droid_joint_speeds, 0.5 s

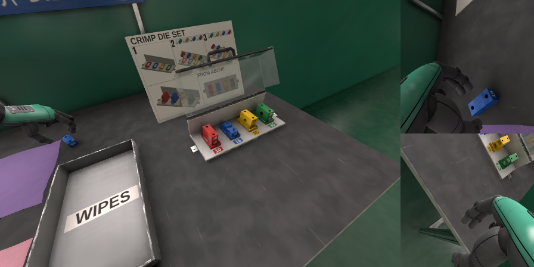R joints 84 104 -48 121 115 -82 -40, 399 -382 115, -5 -27 -96, 50 83 -25, 47, tips 15 16 124, 24 78 126, 6 78 125, -10 40 66, -22 39 59. L joints 86 117 -71 107 108 -48 -40, 432 564 48, 9 25 -96, -92 39 1, 48, tips 15 -15 124, 23 -78 125, 7 -78 125, -10 -40 66, -21 -39 59. Torso joints 113. Base. Head 12 28. Camera 224 19 341, 68 18 -71, 20 -98 -6

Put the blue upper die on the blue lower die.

[0.00, 0.00, 0.00, 0.00, 0.00, 0.00, 0.00, 0.51, 0.000, 0.000, 0.000, 0.000, 0.000, 0.000, 0.000, 0.000, 0.000, 0.000, 0.000, 0.000, 0.000, 0.000, 0.000, -0.02, -0.01, -0.05, 0.01, -0.02, 0.07, 0.00, 0.50, 0.000, 0.000, 0.000, 0.000, 0.000, 0.000, 0.000, 0.000, 0.000, 0.000, 0.000, 0.000, 0.000, 0.000, 0.000, 0.000, 0.000, 0.000, 0.000, 0.00, 0.00]
